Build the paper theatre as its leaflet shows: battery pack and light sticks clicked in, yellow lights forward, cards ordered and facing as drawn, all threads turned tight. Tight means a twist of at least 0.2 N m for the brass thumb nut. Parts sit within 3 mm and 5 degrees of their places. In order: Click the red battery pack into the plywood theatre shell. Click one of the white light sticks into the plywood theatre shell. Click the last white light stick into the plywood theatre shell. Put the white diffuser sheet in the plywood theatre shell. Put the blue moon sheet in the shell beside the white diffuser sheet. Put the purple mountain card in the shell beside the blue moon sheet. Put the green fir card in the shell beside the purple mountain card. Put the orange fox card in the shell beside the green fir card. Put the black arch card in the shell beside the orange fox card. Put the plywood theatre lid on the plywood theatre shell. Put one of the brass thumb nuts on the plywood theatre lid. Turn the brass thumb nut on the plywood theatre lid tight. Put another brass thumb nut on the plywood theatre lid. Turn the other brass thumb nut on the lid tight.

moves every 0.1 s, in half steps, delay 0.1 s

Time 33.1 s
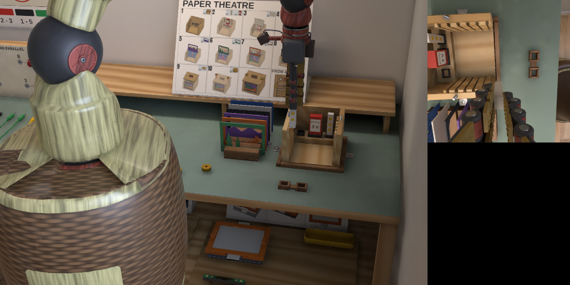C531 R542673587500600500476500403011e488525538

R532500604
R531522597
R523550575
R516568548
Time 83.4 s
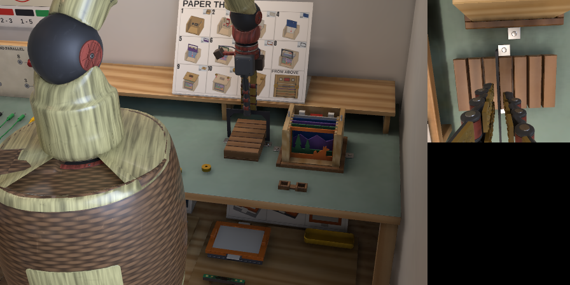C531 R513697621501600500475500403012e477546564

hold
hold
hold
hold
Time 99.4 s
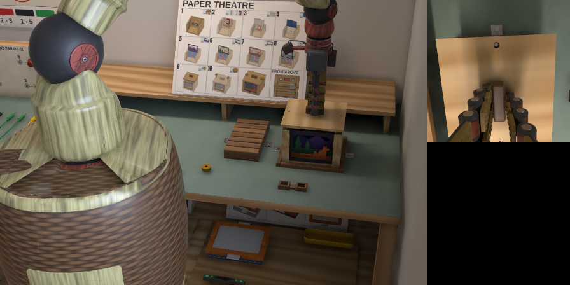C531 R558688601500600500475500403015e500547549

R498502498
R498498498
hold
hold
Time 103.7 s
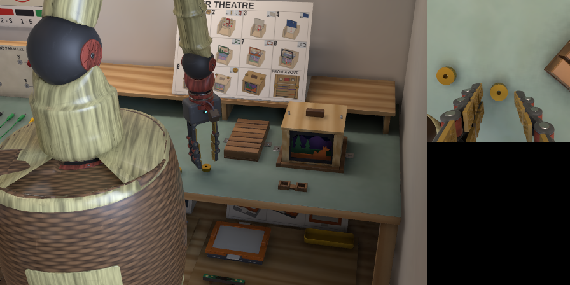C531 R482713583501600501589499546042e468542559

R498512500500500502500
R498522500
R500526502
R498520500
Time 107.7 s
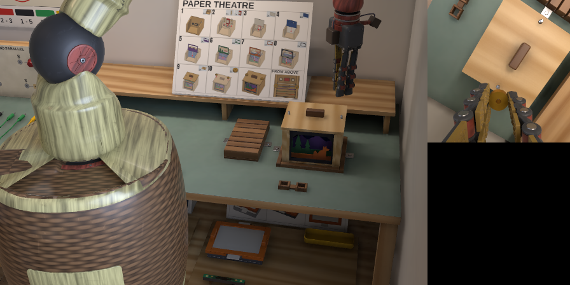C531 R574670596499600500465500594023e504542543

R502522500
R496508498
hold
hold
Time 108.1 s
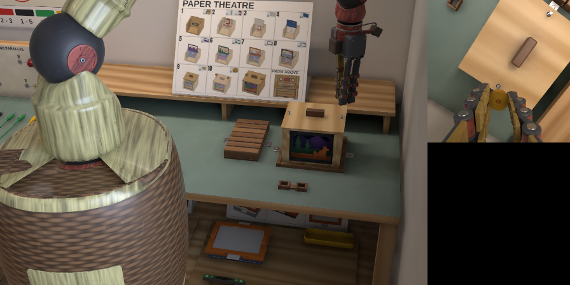C531 R576677597500600500462500592023e506547544

hold
R498508498
R496520498500500498500
R496528498
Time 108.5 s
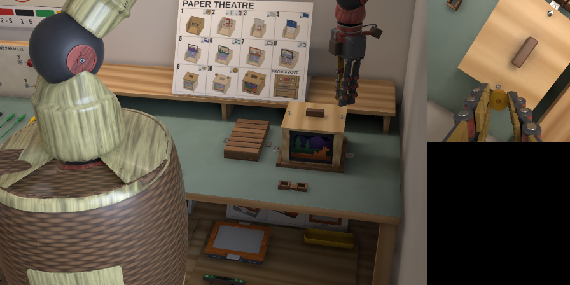C531 R576679596500600500462500593023e506548544

R498528500
R498524498
R498516498
R498510498
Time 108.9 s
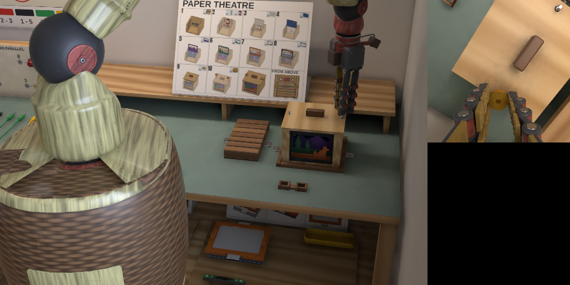C531 R576685597501600500462500593023e508552545

R496508496
R496508496
R496506498
R496506498
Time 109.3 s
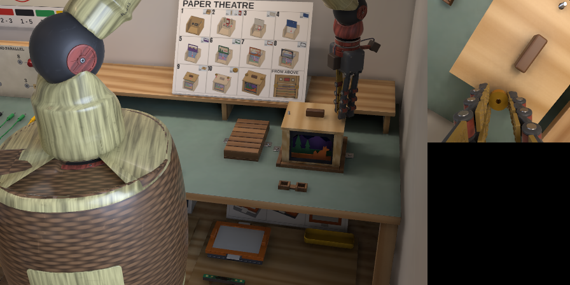C531 R576688597501600500462500593023e508554545

R498504498500508500500
R498500498500546500500
R498500498500588500500
R498500498500606500500
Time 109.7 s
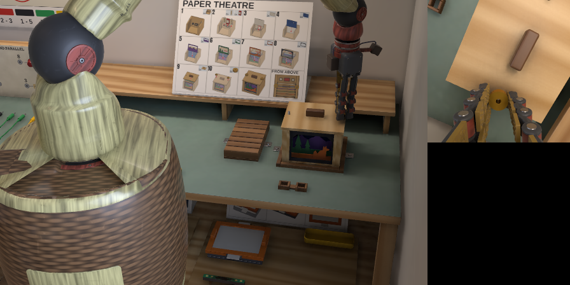C531 R576688597501600500485500599023e508555546

R498500498500610500500
R498500498500612500500
R498500498500612500500
R498500500500612500500
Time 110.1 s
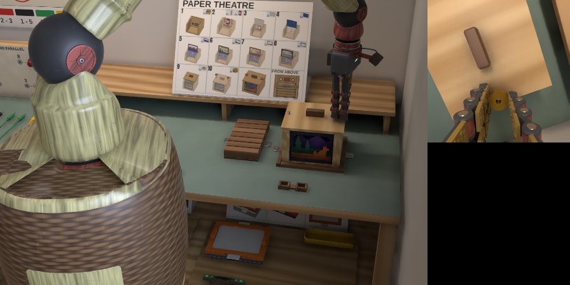C531 R576688597500600500562500578023e509555546

R498500500500612500500
R498500500500612500500
R498500500500612500500
R498500500500612500500
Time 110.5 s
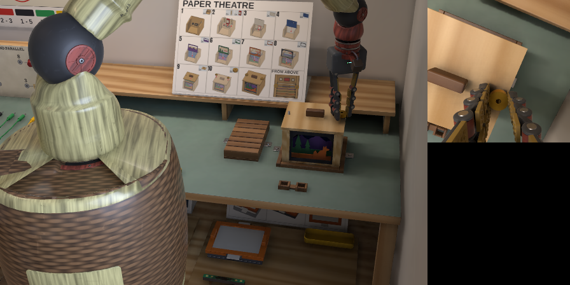C531 R576688596500600500600500507023e509555546

R498500500500612500500
R498500500500610500500
R498500500500610500500
R498500500500612500500
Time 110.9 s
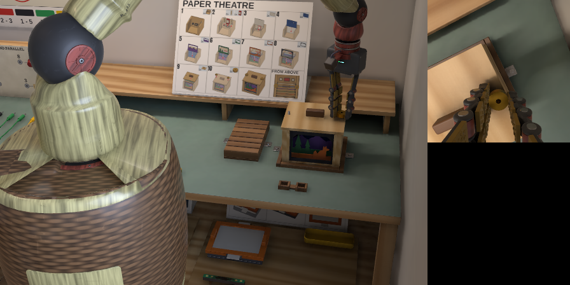C531 R576688596500600500573500431023e509555546

R498500500500612500500
R498500500500612500500
R498500500500612498500
R498500500500612498500
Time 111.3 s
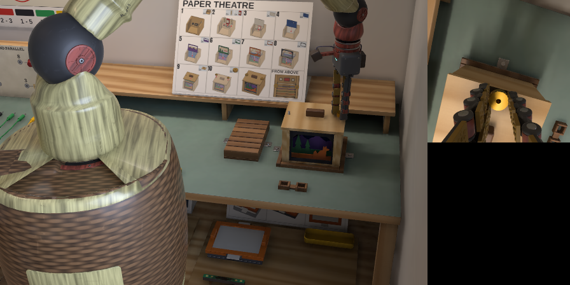C531 R576689596500600500498500400023e509555546

R498500500500612500500
R500500500500612500500
R500500500500610500500
R498500500500610500500
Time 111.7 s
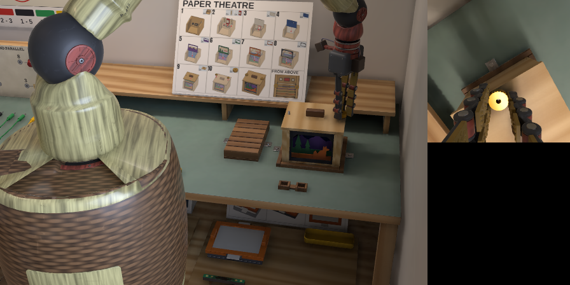C531 R576689597500600500425501434023e509555546

R498498500500612500500
R498498498500612500500
R498498498500612500500
R498498498500612500500
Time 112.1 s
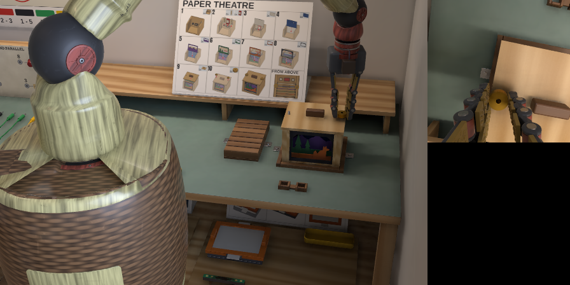C531 R576689597500600501400500501023e508555546

R498498498500604500500
R498498498500566500500
hold
hold
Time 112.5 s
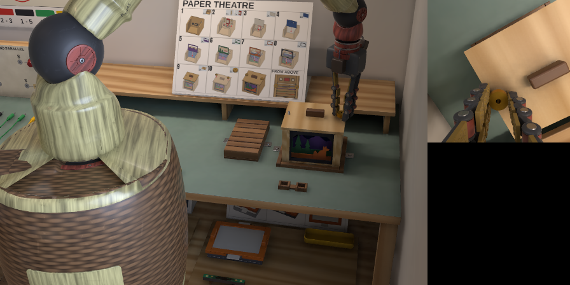C531 R576689597501600501424500565023e508555546

hold
R498496498
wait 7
R498496498500500500511
hold
hold
hold
hold
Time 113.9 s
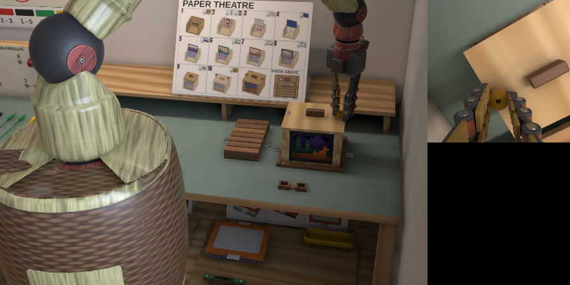C531 R576689597501600501424500565023e508554546

hold
R496496498500490500500
R496498498500446500500
R498500498500402500500
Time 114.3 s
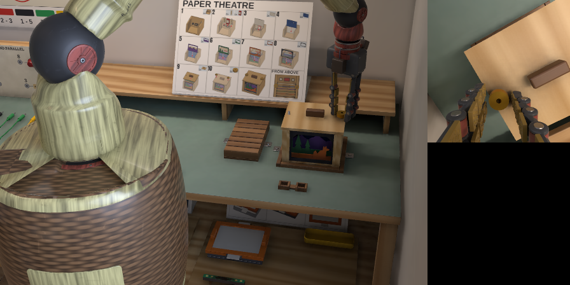C531 R576689597500600500422500563034e508554546

R498500498500384500500
R498496498500382500500
R498494498500382500500
R498494498502380500500
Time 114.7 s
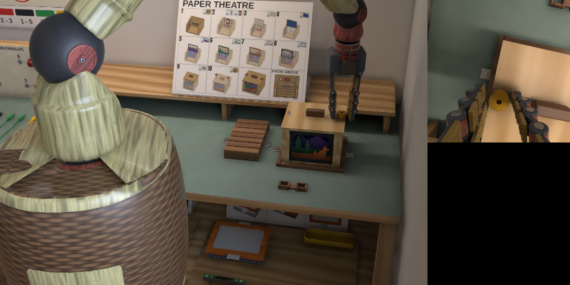C531 R576689597500600500400500499034e509555546

R496496498502380500500
R498496498500382500500
R498496498500382500500
R498496498500382500500
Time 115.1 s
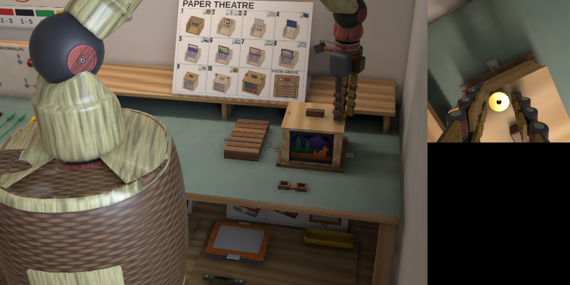C531 R576689597501600500447501415034e508555546

R498496498500380500500
R498496498500380500500
R496496498500382500500
R496496498500382500500
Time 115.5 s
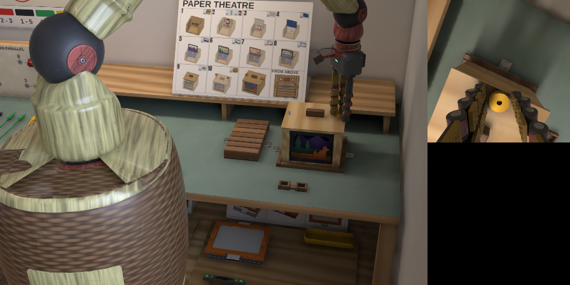C531 R576689597500600500534500406034e509555546

R498496498500380500500
R498496498500380500500
R498496498500382500500
R498496498500382500500
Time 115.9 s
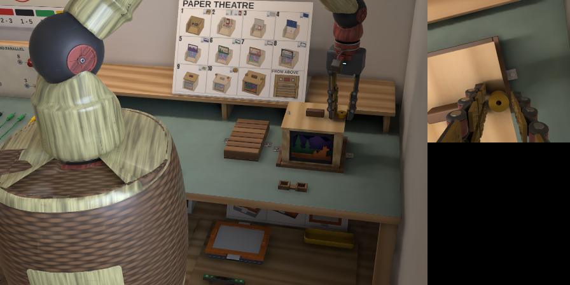C531 R576689597501600500591499458034e508555546

R498494498502382500500
R498494498502380500500
R498496498500380500500
R496496498500382500500
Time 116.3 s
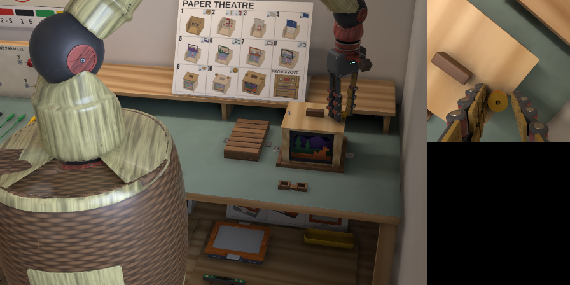C531 R576689597500600501584499554034e509555546

R496496498500382500500
R498496498500382500500
R498496498500380500500
R498496498502392500500
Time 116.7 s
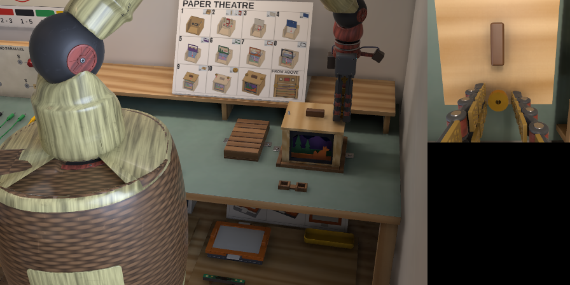C531 R576689597500600500510500599034e509555546

R496496498502436500500
hold
R498494498
R498496498500500500500
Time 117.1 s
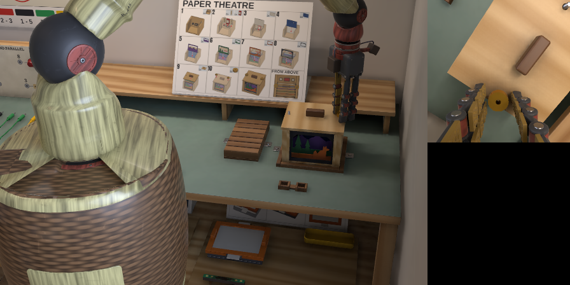C531 R576689597500600500460500592034e509555546

R498496498
hold
R498494498500500498483
hold
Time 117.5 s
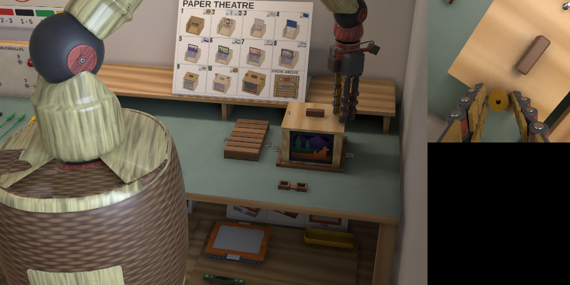C531 R576689597500600500460500592034e509555546

hold
hold
hold
hold
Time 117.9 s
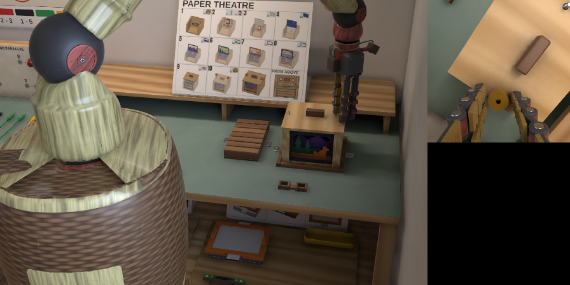C531 R576689597501600500460500592033e508555546

hold
hold
hold
hold
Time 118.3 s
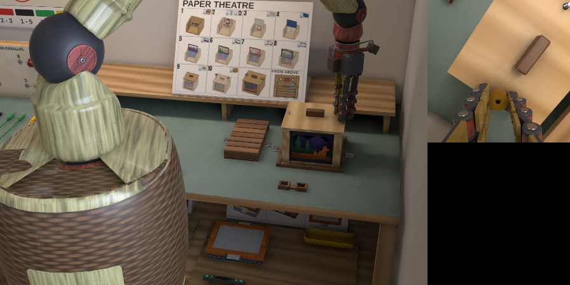C531 R576689597501600500460500592023e508555546

R498496498500512500492
R498496498500556500500
R498496498500598500500
R496496498500614500500
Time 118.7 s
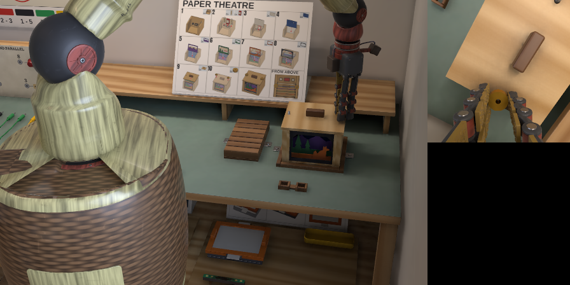C531 R576689597501600500468500595023e508555546

R496496498500618500500
R496496498500620500500
R496496498500620500500
R496496500500618500500
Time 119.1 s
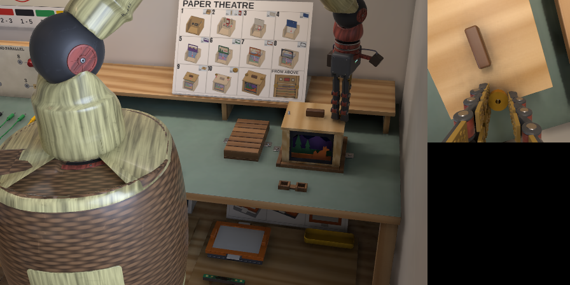C531 R576689597501600500551499586023e508555546

R496496500500618500500
R496496500500620500500
R498496500500620500500
R498496500502618500500
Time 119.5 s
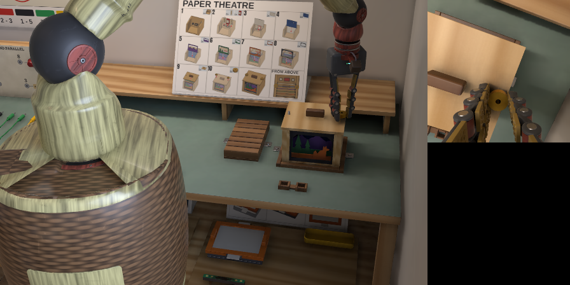C531 R576689596501600500600499502023e508555546

R498496500502618500500
R498496500500620500500
R498496500500620500500
R498496500502618498500
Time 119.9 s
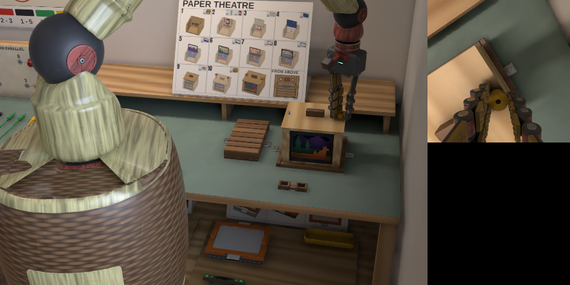C531 R576689596500600500564500423023e509555546

R498496500500618498500
R500496500500620500500
R500496500500620500500
R500496500500620498500
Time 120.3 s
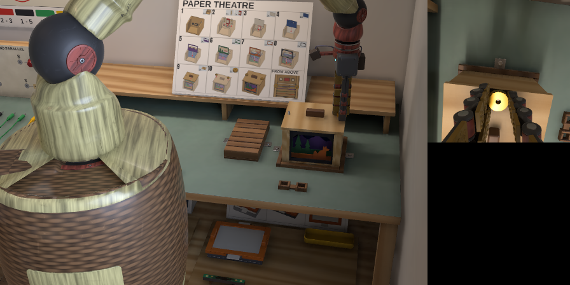C531 R576689596500600500491500400023e509555546

R500496500500618498500
R500496500500618498500
R500496500500620498500
R500496498500620498500
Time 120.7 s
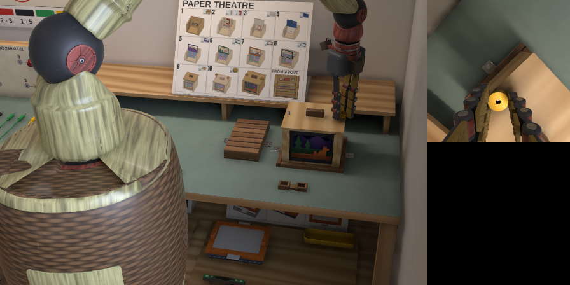C531 R576689597500600500417500445023e509555546

R500496498500620498500
R500496498500618498500
R500496498500608498500
R500496498500564498500
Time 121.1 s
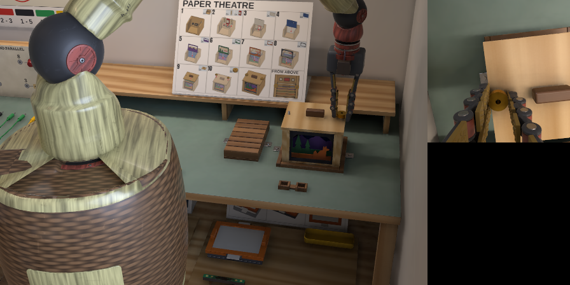C531 R576689597500600500409500541023e509555546

R498496498500522500500
hold
hold
R498496498500498500511
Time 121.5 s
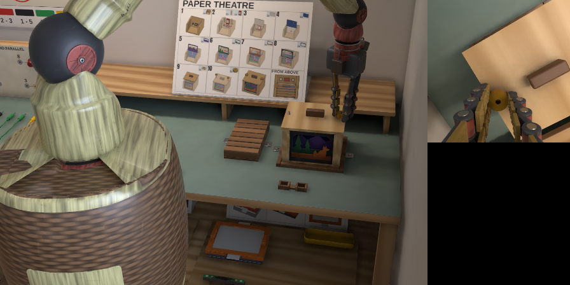C531 R576689597500600501425500566023e509555546

hold
hold
hold
hold
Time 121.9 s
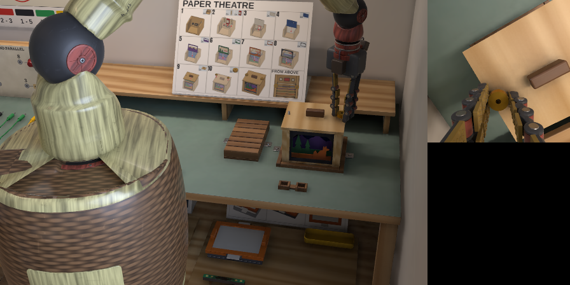C531 R576689597500600501424500565030e509555546

hold
R498494498500490498500
R498494498500446498500
R496496498500402500500
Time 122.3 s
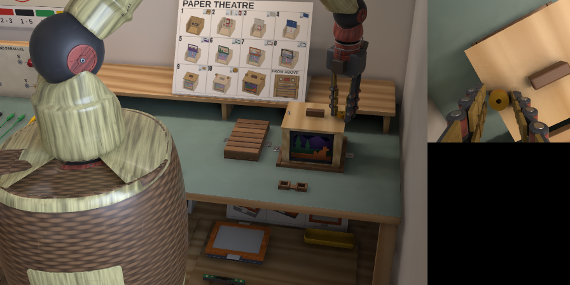C531 R576689597501600500419500559034e508555546

R496496498500384500500
R498496498500382500500
R498496498500382500500
R498496498500380500500
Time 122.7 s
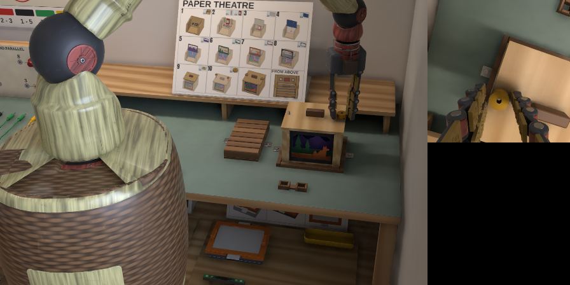C531 R576689597501600500401501488034e508555546

R498496498500380500500
R498496498500382500500
R498496498500382500500
R498494498500380500500
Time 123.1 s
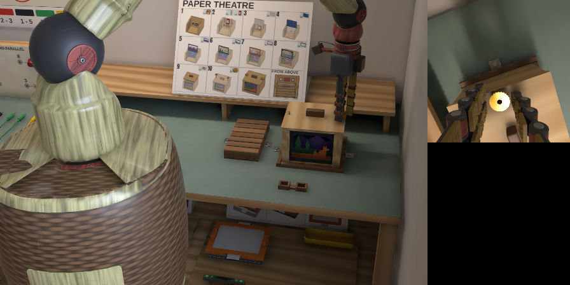C531 R576689597501600500457501410034e508555546

R498494496500380500500
R496496496500382500500
R496496498500382502500
R498496500500382500500
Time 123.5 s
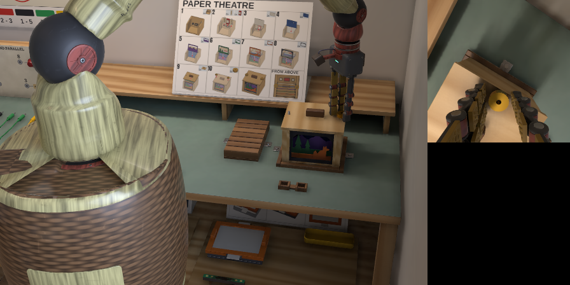C531 R576689597501600500544500410034e508555546

R498496498500380500500
R496496498500380500500
R498496498500382500500
R498496498500382500500
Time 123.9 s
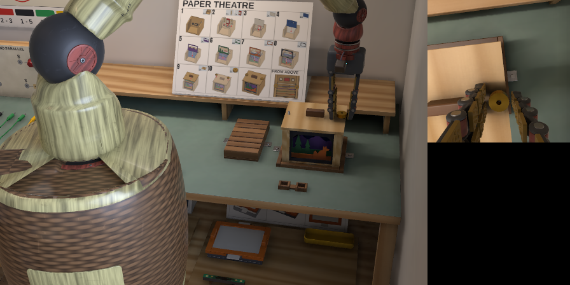C531 R576689597500600500598500479034e508555546

R498496498500380500500
R498496498502380500500
R498496498502382500500
R498494498500382500500
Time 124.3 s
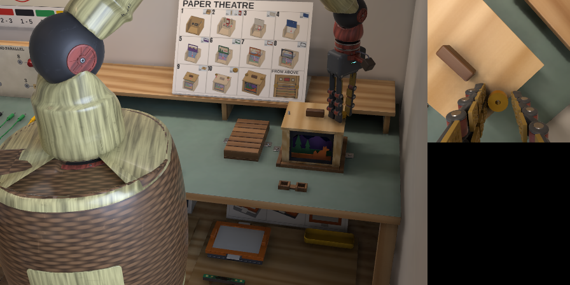C531 R576689597500600500577500563034e509555546

R496494498500382500500
R496496498500380500500
R498496498500380500500
R498496498502392500500
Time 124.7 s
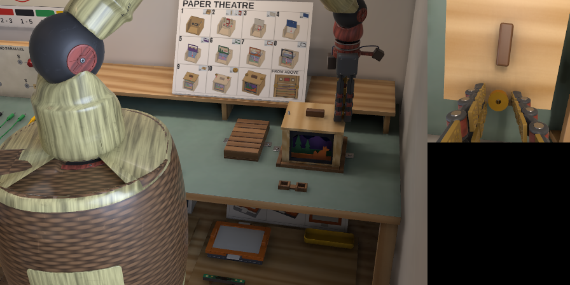C531 R576689597500600500510500600034e508555546

R498496498502436500500
hold
hold
R496496498500500500483
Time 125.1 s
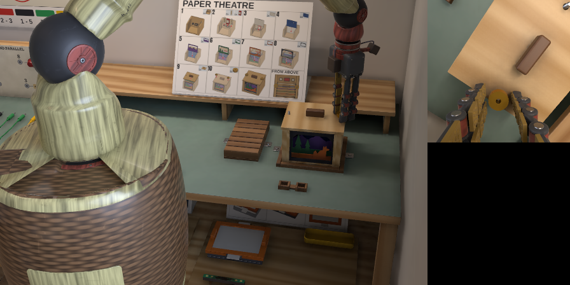C531 R576689597500600500460500592034e509555546

hold
hold
hold
hold
hold
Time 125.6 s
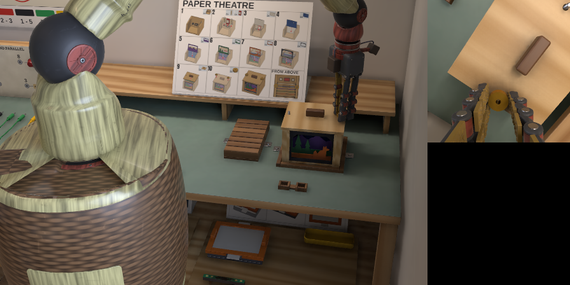C531 R576689597500600500460500592024e509555546

hold
hold
R498494498500500498492
R498494498500532498500
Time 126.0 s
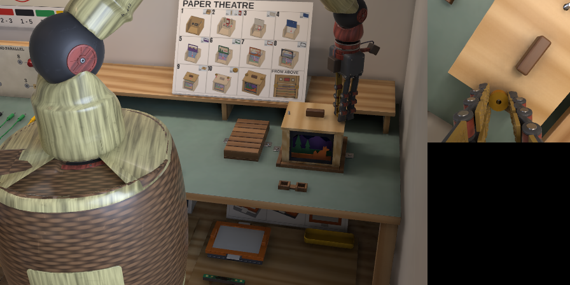C531 R576689597500600500460500592023e509555546

R498494500500580500500
R498494500500610500500
R498494500500618500500
R498494500500620500500
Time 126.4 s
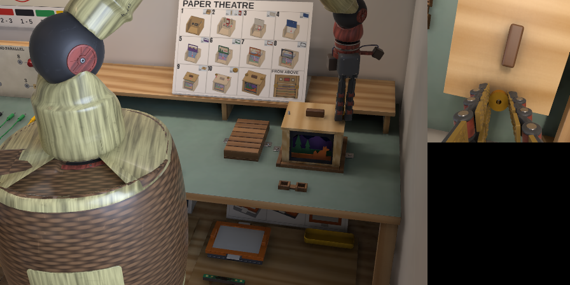C531 R576689597500600500509500600023e508555546

R498494500500620500500
R498494500500618500500
R498494500500618500500
R498494500500620500500
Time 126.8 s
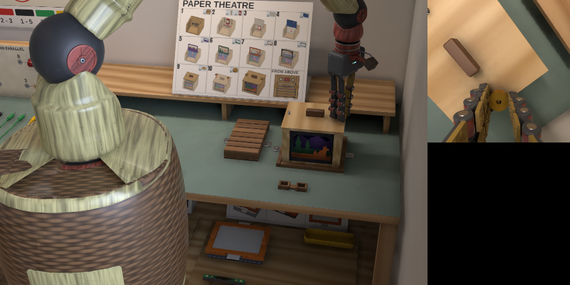C531 R576689596500600500577499564023e509555546

R498494500500620500500
R498494500500620500500
R498494500500620500500
R498494500500620500500
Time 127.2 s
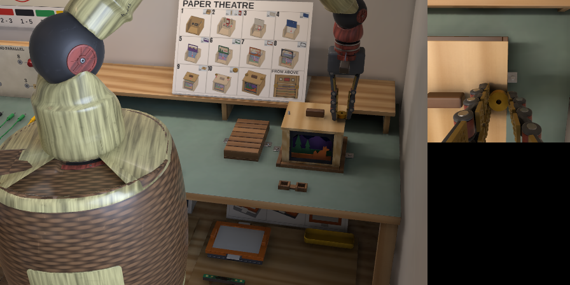C531 R576689596500600501598500480023e508555546

R498494500500618500500
R498494500500618500500
R498494500500620500500
R498494500500620500500
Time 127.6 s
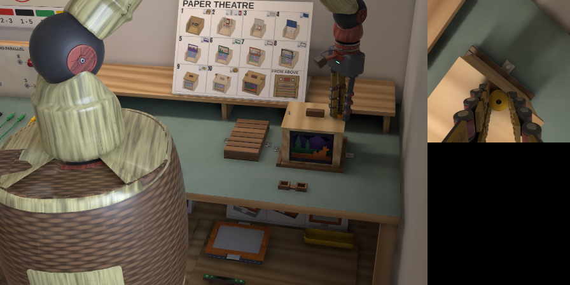C531 R576689597501600501536500407023e508555546

R498494500500620500500
R498494500500620500500
R498494498500620500500
R498494498500618500500
